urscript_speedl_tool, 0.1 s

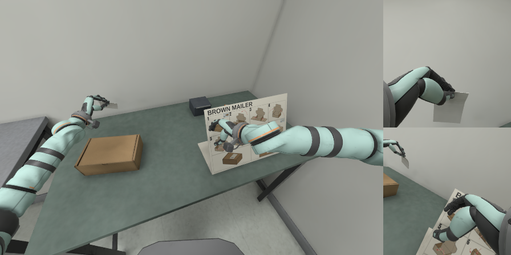R 88 383 343, -37 91 19, -20 -28 94, 47, tips 12 9 104, 18 69 106, 4 69 106. L -388 368 532, 38 46 80, 31 75 -58, 0, tips 11 -35 103, 17 -39 105, 3 -45 105. Base. Head -2 39. Camera 598, 1 70 71, 100 -1 0

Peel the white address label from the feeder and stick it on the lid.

speedl(in_tool([-0.010, 0.001, -0.002, -0.01, 0.04, 0.00]), a=5) # right
rq_move(105) # right
set_thumb([0.000, 0.000, 0.000]) # right
set_index([0.000, 0.000, 0.000]) # right
set_middle([0.000, 0.000, 0.000]) # right
speedl(in_tool([0.010, 0.000, 0.005, 0.00, 0.00, 0.00]), a=5) # left
rq_move(254) # left
set_thumb([0.000, 0.000, 0.000]) # left
set_index([0.000, 0.000, 0.000]) # left
set_middle([0.000, 0.000, 0.000]) # left
set_base([-0.020, 0.048, 0.16])
set_head([0.00, 0.00])
